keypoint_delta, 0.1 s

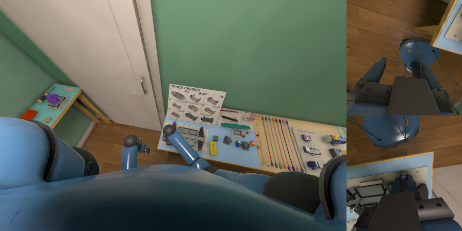R -22 856 256, 1 100 -1, -98 1 19, 21. L -224 823 185, 0 100 0, 99 0 -11, 94. Base. Camera 1727, 0 87 50, 100 0 0

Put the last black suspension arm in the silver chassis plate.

R500504500480501504520500496 L500500500 B500500500
